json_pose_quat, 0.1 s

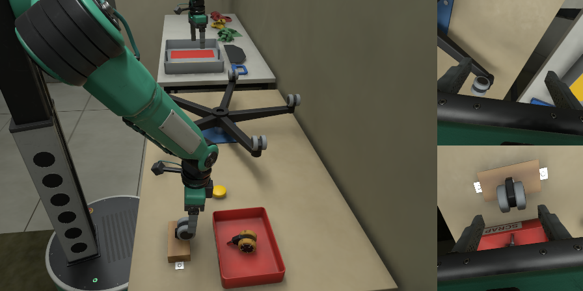R 256 -545 121, -11 3 -99, 29 96 0, 80. L 558 258 308, 0 0 -100, 0 100 0, 110. Base. Camera 103 -1089 748, 31 75 -58, 93 -38 1
{"right": {"position": [0.256, -0.545, 0.121], "rotation": [0.054, -0.148, -0.987, -0.007], "gripper": 0.080}, "left": {"position": [0.558, 0.258, 0.308], "rotation": [0.001, 0.000, -1.000, 0.000], "gripper": 0.110}, "base": [0.000, 0.000, 0.000]}

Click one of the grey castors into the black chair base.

{"right": {"position": [0.238, -0.536, 0.124], "rotation": [0.033, -0.135, -0.990, -0.006]}}
